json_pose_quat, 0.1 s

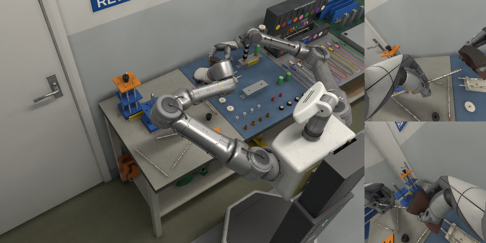R 681 -24 219, -42 73 -55, 87 50 0, 36, tips 13 20 135, 25 73 136, 7 71 136, -11 78 132. L 602 101 213, 14 -24 -96, -86 -50 0, 0, tips 18 -43 123, 19 -59 124, 7 -48 68, -11 -47 60. Base. Camera -315 826 1362, 52 -34 -78, -54 -84 1
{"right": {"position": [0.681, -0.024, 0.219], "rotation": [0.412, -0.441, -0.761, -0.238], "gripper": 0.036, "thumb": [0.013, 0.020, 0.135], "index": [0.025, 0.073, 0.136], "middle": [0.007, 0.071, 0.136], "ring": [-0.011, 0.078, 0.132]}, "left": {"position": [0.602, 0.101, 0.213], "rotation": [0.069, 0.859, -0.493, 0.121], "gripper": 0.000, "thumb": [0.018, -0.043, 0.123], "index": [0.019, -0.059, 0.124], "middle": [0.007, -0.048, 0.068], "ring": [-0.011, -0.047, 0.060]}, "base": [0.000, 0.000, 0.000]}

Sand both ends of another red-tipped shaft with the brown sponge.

{"right": {"position": [0.681, -0.028, 0.219], "gripper": 0.021, "thumb": [0.015, 0.028, 0.135], "index": [0.025, 0.069, 0.135], "middle": [0.007, 0.068, 0.135], "ring": [-0.012, 0.076, 0.131]}, "left": {"position": [0.602, 0.103, 0.208], "rotation": [0.069, 0.857, -0.497, 0.121], "thumb": [0.020, -0.071, 0.107], "index": [0.026, -0.033, 0.104], "middle": [0.007, -0.049, 0.068]}}
